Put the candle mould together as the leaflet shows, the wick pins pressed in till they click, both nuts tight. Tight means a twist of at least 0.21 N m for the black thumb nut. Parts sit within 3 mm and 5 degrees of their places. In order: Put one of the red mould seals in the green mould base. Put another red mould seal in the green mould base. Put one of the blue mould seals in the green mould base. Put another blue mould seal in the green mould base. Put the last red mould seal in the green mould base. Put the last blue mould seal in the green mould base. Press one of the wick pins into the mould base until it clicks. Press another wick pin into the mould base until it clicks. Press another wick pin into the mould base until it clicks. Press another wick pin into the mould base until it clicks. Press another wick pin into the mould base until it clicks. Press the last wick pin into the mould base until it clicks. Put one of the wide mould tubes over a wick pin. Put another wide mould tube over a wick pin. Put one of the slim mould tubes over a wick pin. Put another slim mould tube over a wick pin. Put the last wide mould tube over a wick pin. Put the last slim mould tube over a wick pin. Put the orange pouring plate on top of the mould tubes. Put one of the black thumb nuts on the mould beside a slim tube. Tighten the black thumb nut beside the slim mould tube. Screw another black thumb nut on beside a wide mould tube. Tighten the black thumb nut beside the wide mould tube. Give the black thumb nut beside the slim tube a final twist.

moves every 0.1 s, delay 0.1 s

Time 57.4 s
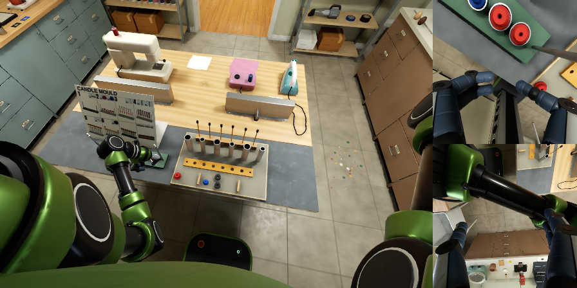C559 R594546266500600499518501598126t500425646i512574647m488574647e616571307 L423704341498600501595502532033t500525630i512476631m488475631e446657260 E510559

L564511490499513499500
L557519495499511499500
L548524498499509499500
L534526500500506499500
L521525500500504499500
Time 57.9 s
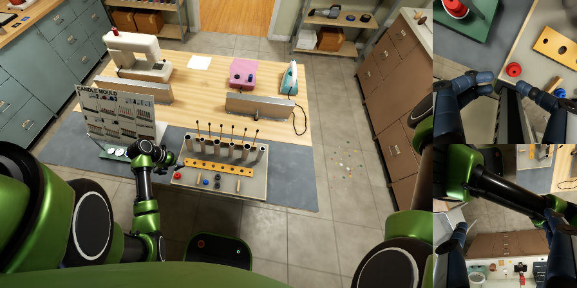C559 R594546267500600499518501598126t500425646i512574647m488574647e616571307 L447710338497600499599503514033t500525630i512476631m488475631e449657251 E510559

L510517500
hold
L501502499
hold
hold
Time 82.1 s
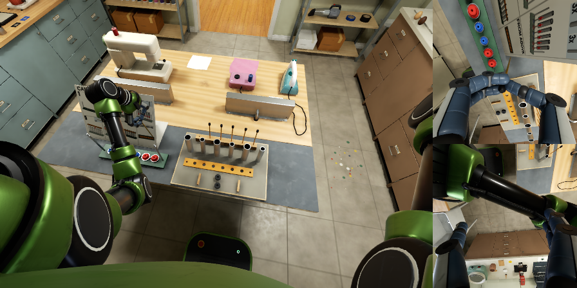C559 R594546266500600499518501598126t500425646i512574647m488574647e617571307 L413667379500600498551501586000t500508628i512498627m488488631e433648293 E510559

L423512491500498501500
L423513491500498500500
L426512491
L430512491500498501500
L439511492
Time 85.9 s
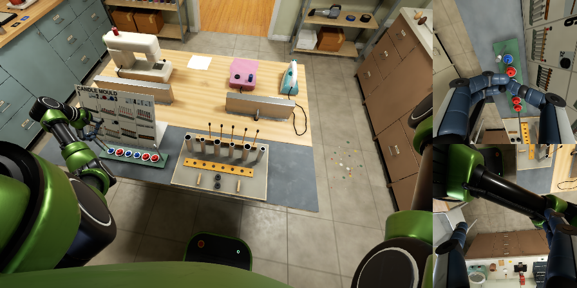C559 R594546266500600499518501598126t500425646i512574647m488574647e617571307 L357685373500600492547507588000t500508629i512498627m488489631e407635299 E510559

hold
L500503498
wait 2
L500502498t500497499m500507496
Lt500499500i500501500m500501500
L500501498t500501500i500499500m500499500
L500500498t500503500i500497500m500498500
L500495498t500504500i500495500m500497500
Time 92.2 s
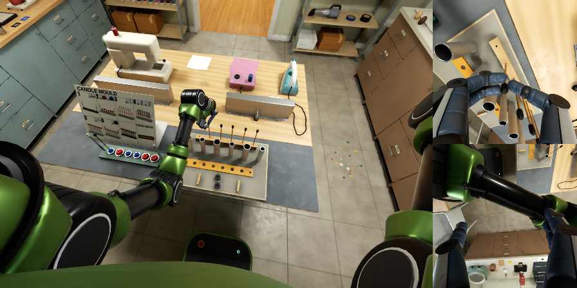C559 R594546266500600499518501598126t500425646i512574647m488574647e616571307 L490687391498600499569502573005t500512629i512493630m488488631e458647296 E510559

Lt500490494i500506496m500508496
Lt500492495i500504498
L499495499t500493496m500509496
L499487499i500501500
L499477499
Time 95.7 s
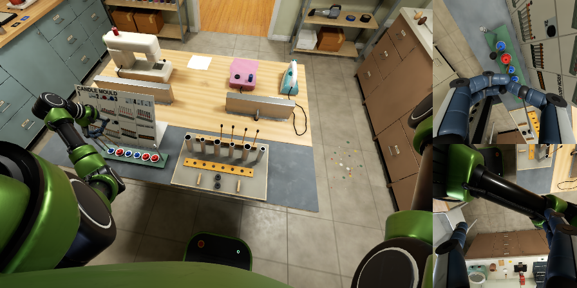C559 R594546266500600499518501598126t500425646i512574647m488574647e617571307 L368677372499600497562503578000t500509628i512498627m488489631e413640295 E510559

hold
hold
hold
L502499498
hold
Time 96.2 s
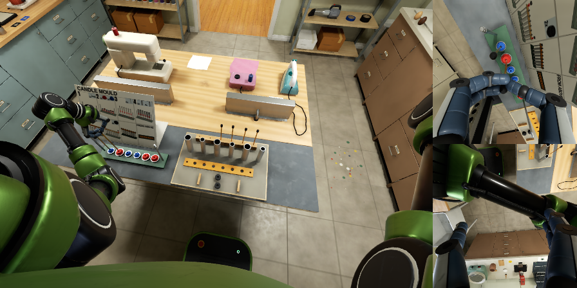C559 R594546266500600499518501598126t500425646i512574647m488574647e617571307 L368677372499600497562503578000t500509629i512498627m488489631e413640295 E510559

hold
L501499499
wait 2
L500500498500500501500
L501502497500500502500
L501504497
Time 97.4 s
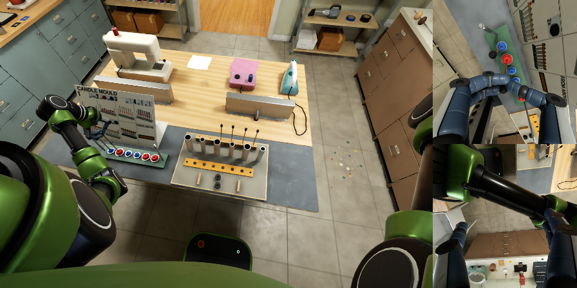C559 R594546266500600499518501598126t500425646i512574647m488574647e617571307 L369679371496600497562505578000t500509629i512498627m488489631e415641294 E510559

L500507499
L500507499
L500506499
L501506498
L501506498
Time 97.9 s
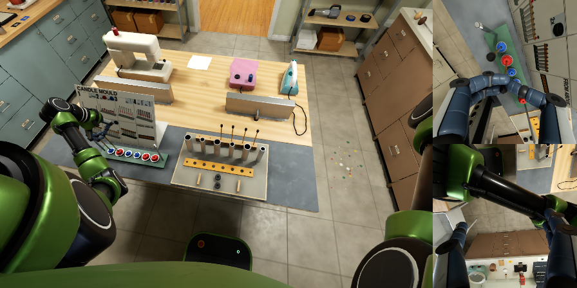C559 R594546266500600499518501598126t500425646i512574647m488574647e617571307 L369683371496600497562505578000t500509629i512498627m488489631e415642294 E510559

L501507498
L500506499
L500506499
L500504499
hold
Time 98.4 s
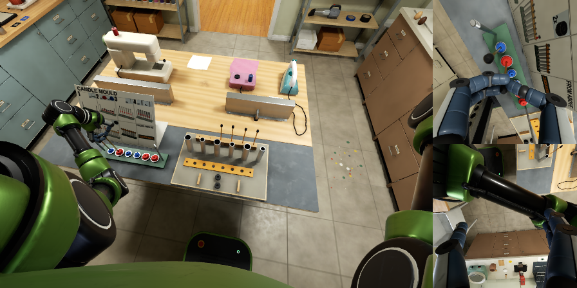C559 R594546266500600499518501598126t500425646i512574647m488574647e617571307 L369685371496600497562505578000t500509629i512498627m488489630e415642294 E510559

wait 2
Lt500495498i500501500m500509495
L500502498t500498499m500504498
L500501498t500501500i500499500m500499500
L500500498t500502500i500498500m500498500
L500495498t500503500i500496500m500497500
L500488498t500504500i500495500m500496500
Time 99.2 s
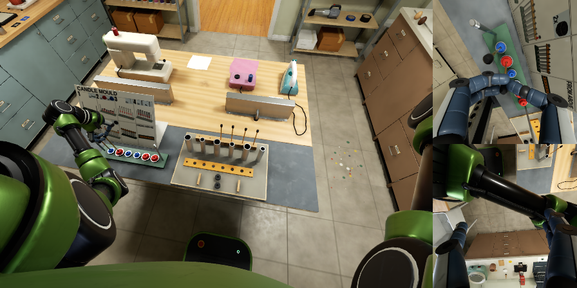C559 R594546266500600499518501598126t500425646i512574647m488574647e617571307 L369685371496600497562505578002t500511629i512497627m488487630e415642294 E510559

L501479498t500510500i500487502m500491500
L504472499t500510500i500487502m500495500
L514470500t500506500i500489502
L525471503t500501500i500494502
L541476505500501499500
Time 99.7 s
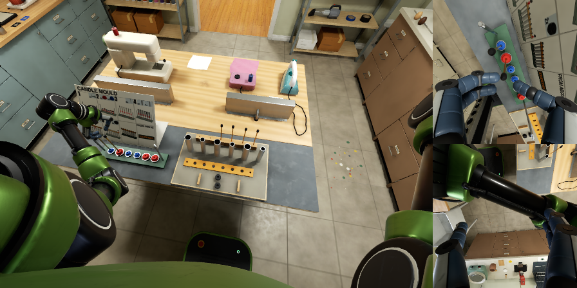C559 R594546266500600499518501598126t500425646i512574647m488574647e617571307 L371676372496600497562505578023t500521629i512483629m488480630e415641294 E510559

L553482507500502499500
L566487508500503499500
L574490509500503499500
L578493509500503499500
L579494510501504499500
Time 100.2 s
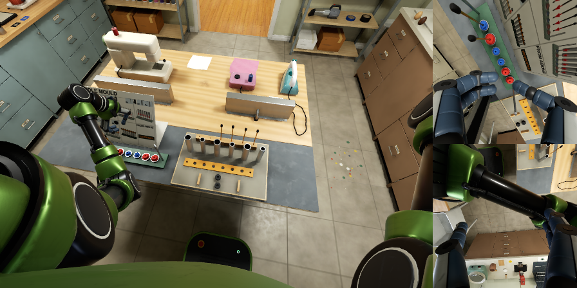C559 R594546266500600499518501598126t500425646i512574647m488574647e617571307 L396670375496600497564504576022t500520629i512482631m488480630e425645293 E510559

L579495510501504499500
L580496509500504499500
L580499509500503499500
L579502509500503499500
L579505509501503499500
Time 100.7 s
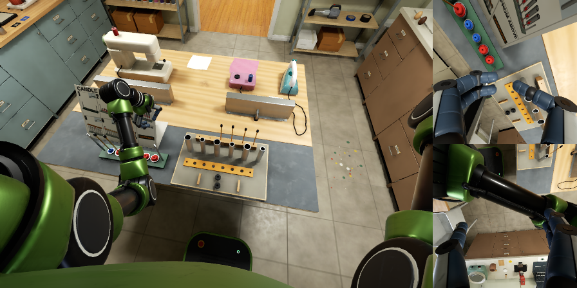C559 R594546266500600499518501598126t500425646i512574647m488574647e616571307 L427668379497600498568504573022t500520629i512482631m488480630e438649292 E510559

L579507509501504498500
L579508509
L578508509500503499500
L578507509500503499500
L578508509501503499500
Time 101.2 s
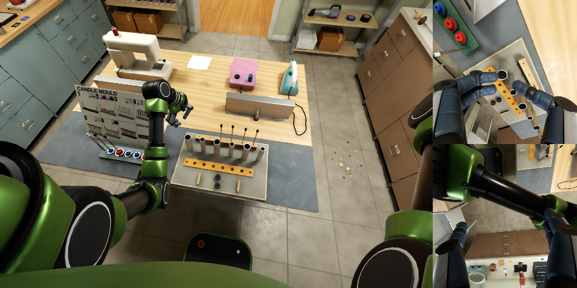C559 R594546266500600499518501598126t500425646i512574647m488574647e616571307 L464671384497600498572503570022t500520629i512482631m488480630e449649293 E510559

L576507508
L572507508501502499500
L563507506
L553506506
L541506504501501499500
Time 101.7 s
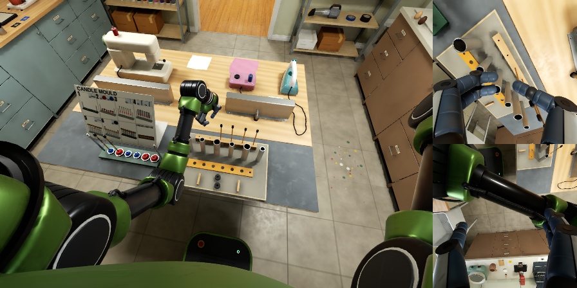C559 R594546266500600499518501598126t500425646i512574647m488574647e616571307 L492675388498600498574503568022t500520629i512482631m488480630e459646297 E510559

L531505503
L518503501
L508501500500500499500
hold
hold
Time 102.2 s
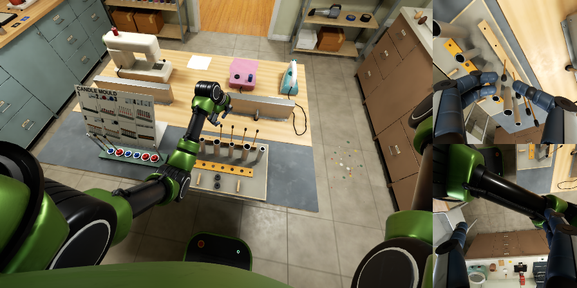C559 R594546266500600499518501598126t500425646i512574647m488574647e616571306 L505677389498600499574502567022t500520629i512482631m488480630e464644299 E510559

hold
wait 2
L497500499
hold
hold
L498499499
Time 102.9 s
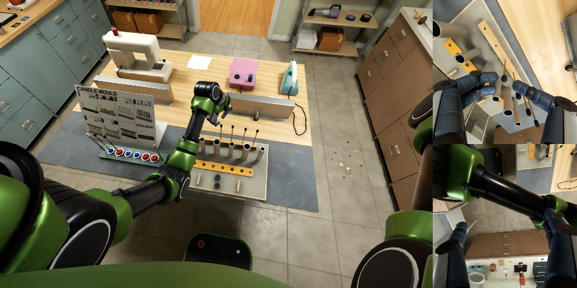C559 R594546266500600499518501598126t500425646i512574647m488574647e616571307 L505677389499600499574502567022t500520629i512482631m488480630e464644299 E510559

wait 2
L501500497
L503502495t500497499i500502499m500502499
L503506495t500497500i500503500m500503500
L501511496t500498499i500502499m500502499
L500518498t500495498i500504499m500504499
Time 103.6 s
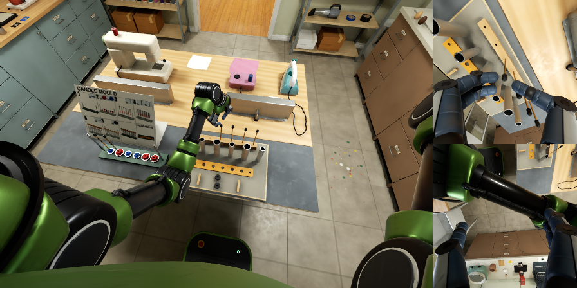C559 R594546266500600499518501598126t500425646i512574647m488574647e616571306 L506678388499600499574502567019t500518629i512483630m488482630e464645298 E510559

L499522498t500499500i500501500m500500501
L499519499t500497499i500502500m500502500
L499514499t500499502i500502501m500502501
L499507499t500497502i500504501m500504501
L499504499t500497502i500504501m500504501
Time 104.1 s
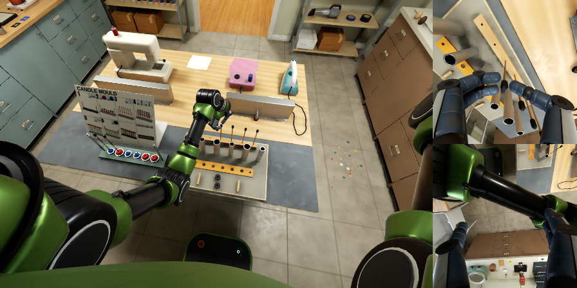C559 R594546266500600499518501598126t500425646i512574647m488574647e616571307 L506685388499600499574502567014t500515628i512485630m488484630e464646297 E510559

Lt500495500i500505500m500505500
Lt500495500i500505500m500505500
L497500501t500499500i500505500m500501500
L495500502i500505500
Lt500496497i500501498m500504497
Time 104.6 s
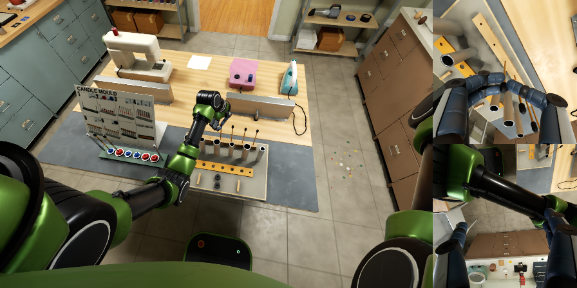C559 R594546266500600499518501598126t500425646i512574647m488574647e616571307 L506687388499600499574502567004t500511630i512492631m488488632e464646297 E510559

Lt500492495i500503497m500507496
Lt500490493i500504496m500509495
hold
Lt500492495
hold
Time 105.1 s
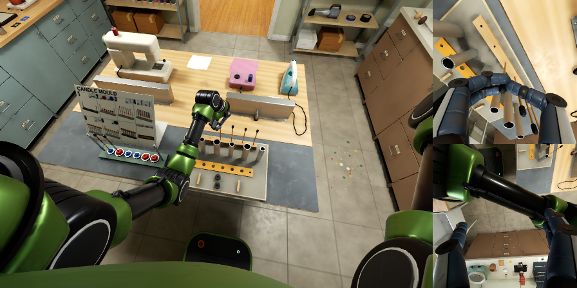C559 R594546266500600499518501598126t500425646i512574647m488574647e616571306 L505687389499600499574502567000t500509628i512497627m488488630e464645297 E510559

Lt500493496i500501500
L499498500
L499491500
L499482499
L499470499
L499462499
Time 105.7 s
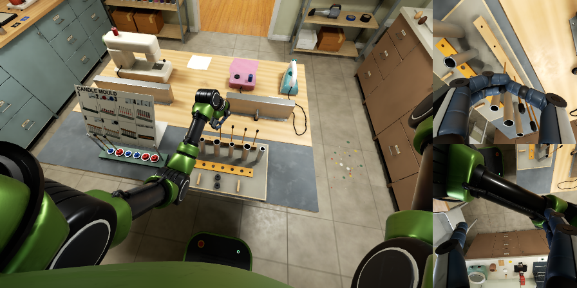C559 R594546266500600499518501598126t500425646i512574647m488574647e616571307 L505685389499600499574502567000t500509628i512498627m488488630e464645297 E510559

L497460499
L493462499
L481468498
L468473497
L452480496
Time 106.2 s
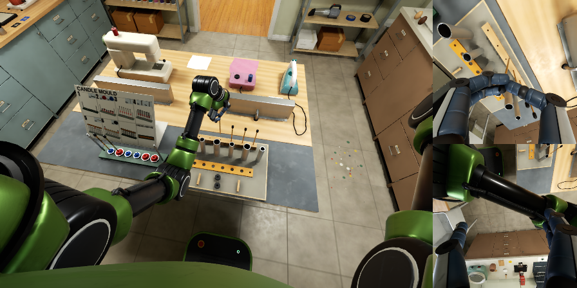C559 R594547266500600499518501598126t500425646i512574647m488574647e616571307 L503669389499600499574501567000t500508628i512498627m488488631e464644300 E510559

L439484496500499500500
L428488495499498500500
L421490494t500494497m500510495
L418494493499497501500
L418497491499497501500
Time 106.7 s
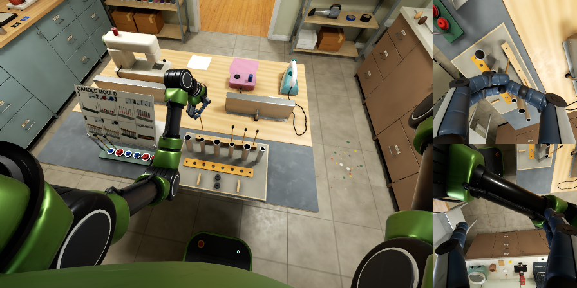C559 R594546266500600499518501598126t500425646i512574647m488574647e616571306 L478662387499600499573501568000t500508628i512498627m488488631e455645299 E510559

L418500488500496501500
L418502485
L419504483500496501500
L419504482499496501500m500511494
L419504481499496501500
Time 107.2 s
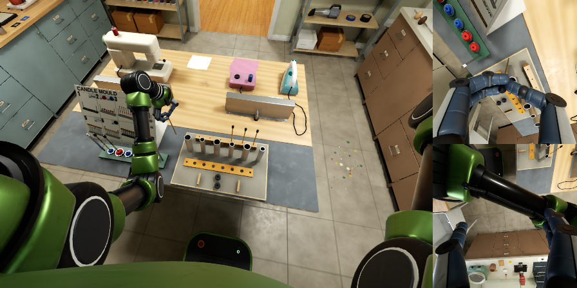C559 R594546266500600499518501598126t500425646i512574647m488574647e616571306 L443663383499600499570502571000t500508628i512498627m488488631e442648295 E510559

L419504480499496500500
L420505480499496500500
L420507481499496501500
L423511482499497501500
L427514484500497501500
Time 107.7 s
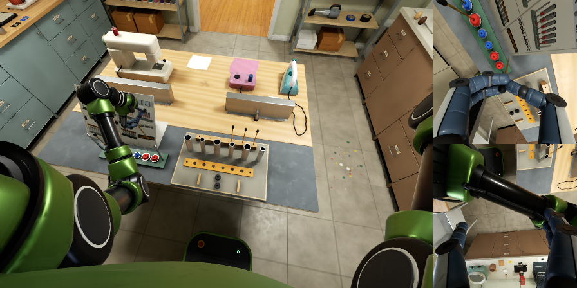C559 R594546266500600499518501598126t500425646i512574647m488574647e617571307 L409665375499600497565503576000t500508628i512498627m488488631e431647293 E510559

L438518486500497501500
L449521488
L465522491500498501500
L478521494
L489515496
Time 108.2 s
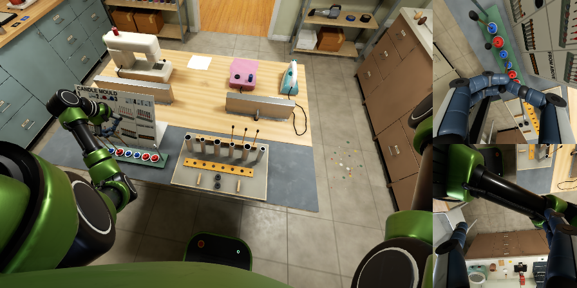C559 R594546266500600499518501598126t500425646i512574647m488574647e617571307 L384673370498600497563503578000t500508628i512498627m488488631e422645292 E510559

Lt500496499i500499501m500509495
Lt500499501i500497502m500508496
hold
Lt500498499
Lt500497498m500507496
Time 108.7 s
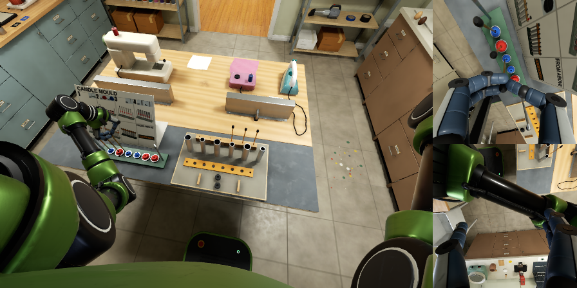C559 R594546266500600499518501598126t500425646i512574647m488574647e617571307 L381677369498600497562504578001t500510630i512496629m488488631e421645291 E510559

hold
hold
L502499499
hold
hold
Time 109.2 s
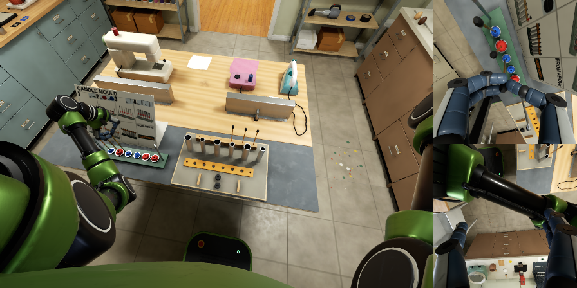C559 R594546266500600499518501598126t500425646i512574647m488574647e617571307 L381677369498600497562504578001t500510630i512495629m488488631e421645291 E510559

hold
hold
L500500498501500499500
L500501498502500498500
L500503498
L500504498502500499500
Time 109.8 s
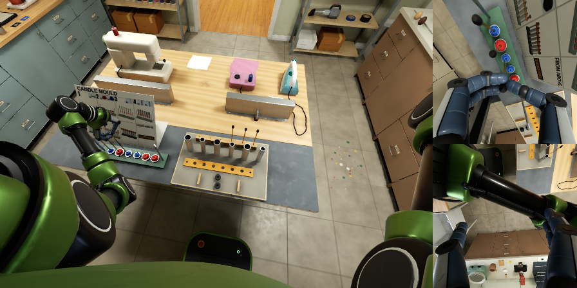C559 R594546266500600499518501598126t500425646i512574647m488574647e617571307 L381677369499600498562502578001t500510630i512495629m488488631e421646290 E510559

L500506499
L500506499
L500507499
L500507499
L500507498
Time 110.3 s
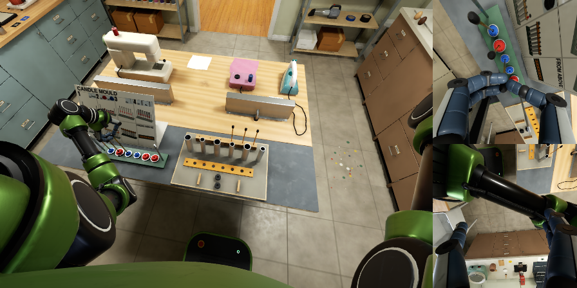C559 R594546266500600499518501598126t500425646i512574647m488574647e617571307 L381680369500600499562501578001t500510630i512495629m488488631e421646289 E510559

L500506499
L500506499
L500506499
L501507498
L501507498
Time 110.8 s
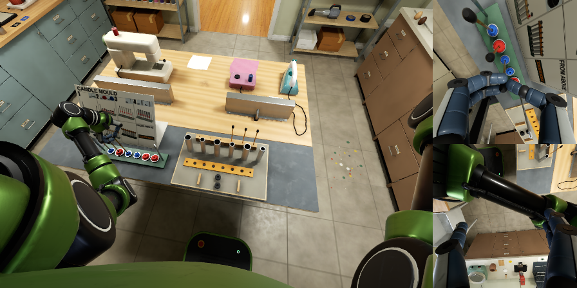C559 R594546266500600499518501598126t500425646i512574647m488574647e617571307 L381683369500600499562501578001t500510630i512495629m488488631e422646289 E510559

L501507499
L500506499
L500504499
Lt500496498i500501499m500507496
Lt500495498i500502499m500508497
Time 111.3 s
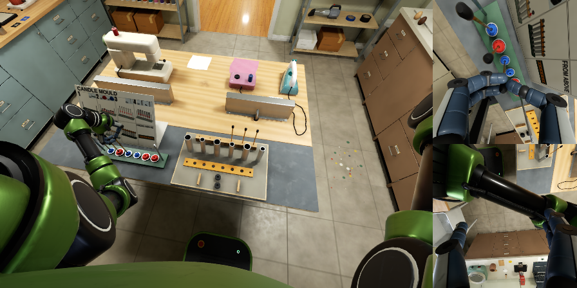C559 R594546266500600499518501598126t500425646i512574647m488574647e616571307 L381685369500600500562501578000t500510629i512495629m488489630e422647289 E510559

Lt500494497m500508496
Lt500493497i500502499m500509496
Lt500492496i500502498m500510495
Lt500496498i500501499m500506497
Lt500500499i500499501m500501500
L499501498t500502500i500498501m500499500
L499500498t500503500i500496501m500498500
L500497499t500504500i500495500m500496500
L500491499t500507500i500489501m500493500
L501483499t500510500i500488501m500492500
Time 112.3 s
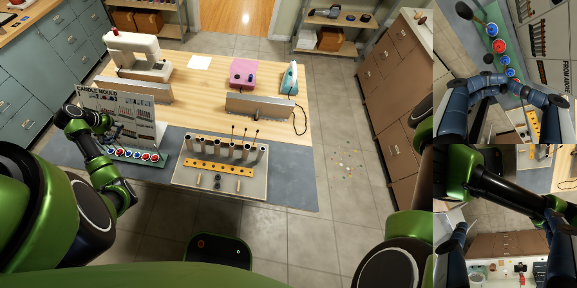C559 R594546266500600499518501598126t500425646i512574647m488574647e617571307 L381685369500600499562501578005t500512629i512494628m488486630e422647288 E510559

L502475499t500507501i500490502m500496501
L508472500t500503500m500499500
L518472502i500497501m500501500
L532476504500501500500
L547480506500502500500
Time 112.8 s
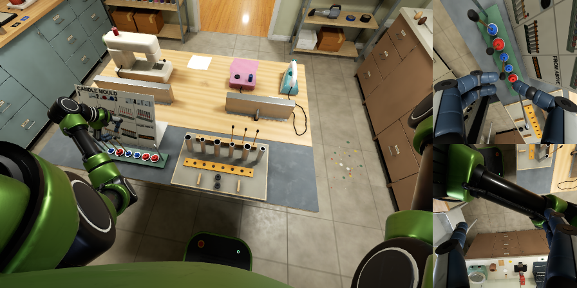C559 R594546266500600499518501598126t500425646i512574647m488574647e617571307 L384676369500600500562501578022t500520629i512482630m488480630e422646290 E510559

L560484507500503500500
L571487509500504499500
L577490509500505499500
L580492509499505499500
L580493508499505500500
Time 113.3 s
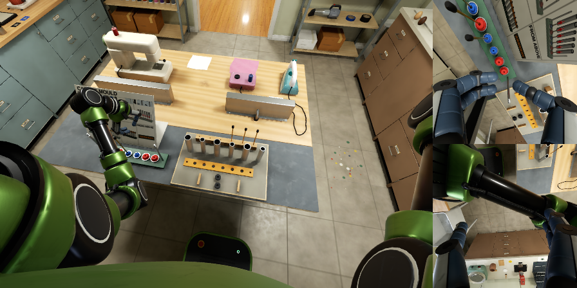C559 R594546266500600499518501598126t500425646i512574647m488574647e616571307 L409670373499600500565501576022t500520629i512481630m488481630e432649289 E510559

L581495508500505500500
L581497507500506500500
L581500507500506499500
L580503507500505499500
L580505508500505499500
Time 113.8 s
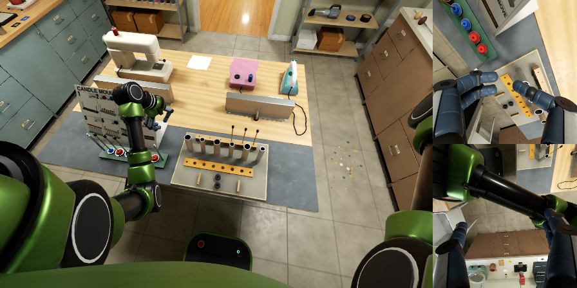C559 R594546266500600499518501598126t500425646i512574647m488574647e616571307 L440668376499600499571502571022t500520629i512481630m488481630e443651289 E510559

L580507509500505500500
L580507509501505500500
L580508509501505499500
L579508509501504499500
L578507510500504499500
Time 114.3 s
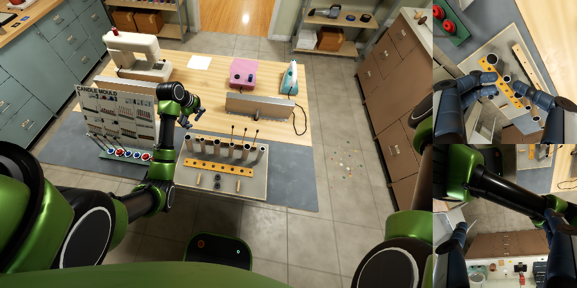C559 R594546266500600499518501598126t500425646i512574647m488574647e616571307 L478671381498600499576502565022t500520629i512481630m488481630e454649291 E510559

L575508509500503499500
L569507508501503499500
L560507507501502499500
L550506506501502499500
L538506504
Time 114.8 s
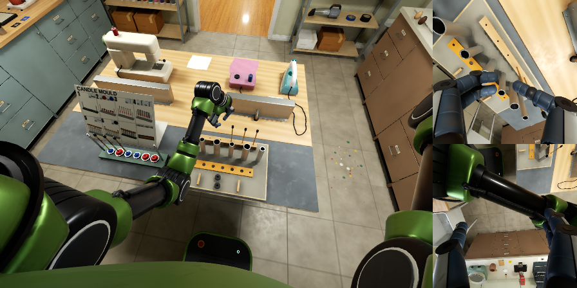C559 R594546266500600499518501598126t500425646i512574647m488574647e616571307 L509675385498600499579502561022t500520629i512481630m488481630e465645298 E510559

L526504503
L513502501
hold
L499500499500500500500
hold
